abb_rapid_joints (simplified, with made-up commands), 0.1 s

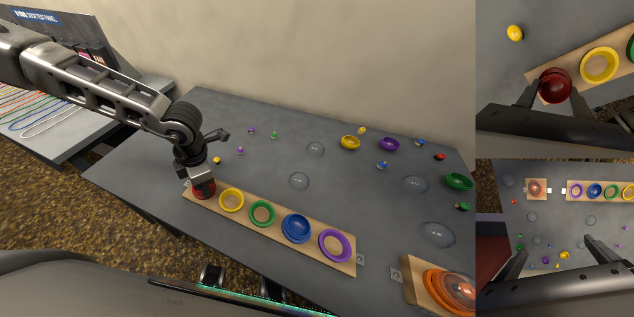R joints -4 127 30 105 -48 99 -150, 333 -325 348, 0 0 -100, 0 100 0, 110. L joints 110 40 -126 130 -93 63 33, 318 149 42, 0 0 -100, -79 -61 0, 58. Torso joints 411. Base. Head 10 51. Camera 115 13 429, 62 11 -77, 18 -98 0
T_ROB_R: MoveAbsJ [-4.4,126.8,29.5,105.4,-47.8,98.9,-149.8], v10, fine, tool0;
T_ROB_R: g_MoveTo 110.0;
T_ROB_L: MoveAbsJ [109.8,40.2,-126.4,129.6,-92.6,62.6,32.5], v10, fine, tool0;
T_ROB_L: g_MoveTo 57.6;
Set_torso [411.0];
Set_base [0.0,0.0,0.0];
Set_head [10.1,50.7];

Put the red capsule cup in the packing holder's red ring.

T_ROB_L: MoveAbsJ [109.3,40.0,-126.6,129.4,-93.4,62.3,32.9], v40, fine, tool0;
T_ROB_L: g_MoveTo 53.6;
Set_head [9.9,50.6];
